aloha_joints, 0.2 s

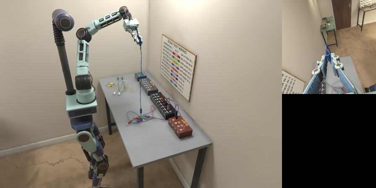R joints -83 42 -110 78 -10 84 60, 439 -62 664, 13 -85 -51, -99 -15 0, 14. Torso joints 441. Base. Camera 41 -1360 1098, 25 80 -54, 95 -30 0
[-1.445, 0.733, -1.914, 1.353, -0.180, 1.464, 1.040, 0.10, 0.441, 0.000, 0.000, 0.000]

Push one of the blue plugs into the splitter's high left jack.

[-1.342, 0.680, -1.883, 1.120, -0.196, 1.602, 0.960, 0.00, 0.441, 0.000, 0.000, 0.000]
